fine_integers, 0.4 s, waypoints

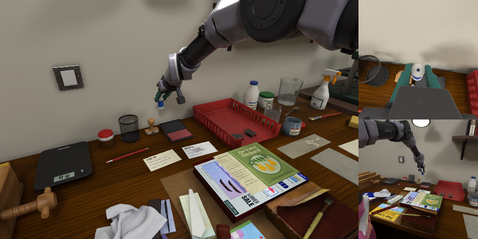R 915 -741 926, 53 -47 -71, -67 -74 -1, 27. Camera 586 -7 1258, 28 -83 -48, -95 -32 0
91521,-74097,92575,24991,-9618,10385,2654

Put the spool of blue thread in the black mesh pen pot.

102265,-64169,91696,25773,-8052,10909,21
